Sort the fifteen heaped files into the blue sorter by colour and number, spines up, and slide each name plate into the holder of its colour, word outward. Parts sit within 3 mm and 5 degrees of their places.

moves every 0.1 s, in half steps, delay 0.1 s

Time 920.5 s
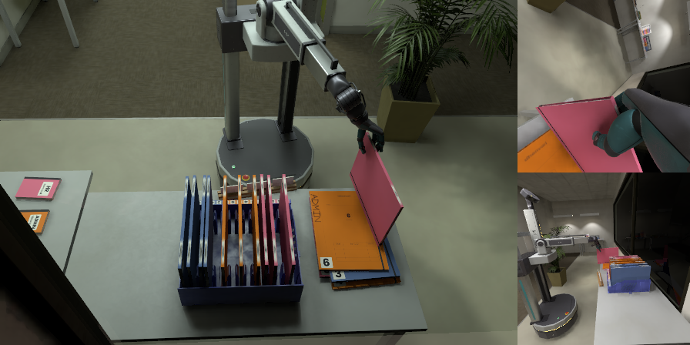C550 R611783506503589455596510526018t516533622i523567622m503564622r488565619l473575608e575732541

R496472391507496489500i498500501l500497500
R498474397505496490500t499499500r500501500
R497478407503496490500i499499500l500498500
R498484434503498492500l500498500
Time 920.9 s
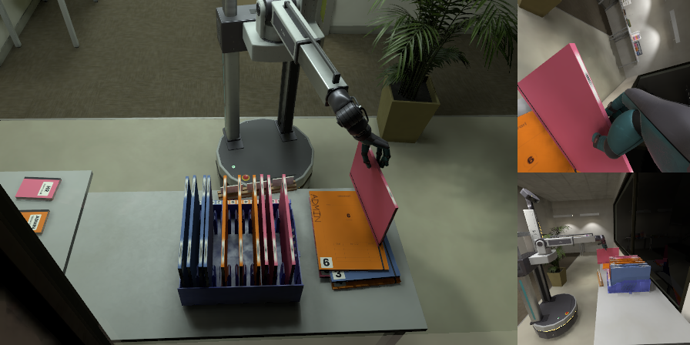C550 R611778485511591459595502530020t515531622i521567623m504565622r488565619l473572608e573729518

R497492470i500498500l500497500
Rl500497500
Rl500497500
R500500500
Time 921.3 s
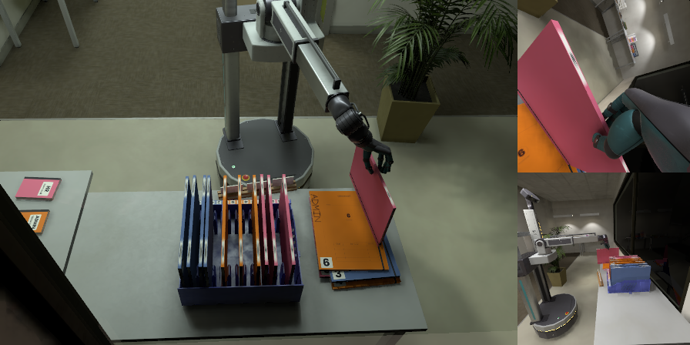C550 R611777481513591460595500530019t515531622i521565623m504565622r488566619l472569608e572729514

hold
hold
Rt502517497i500492499m500495501r500512500l501506500
Rt505527491r500517502
Ri500493499r500517501l500506500
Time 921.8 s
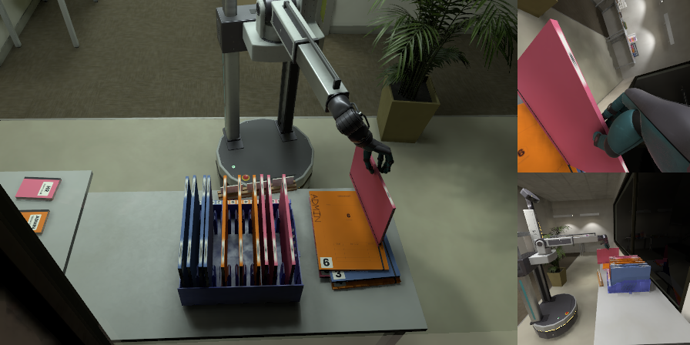C550 R611777481513591460595500530006t517540621i522562623m504561623r488575620l473572608e572729514

Rt505526486i499492498r499517500l500504500
Rt507535476i499488497m500498499r498517498
Rt507534476i499487497m501496498r498517498
Rt506531477i499484496m501493496r498517496
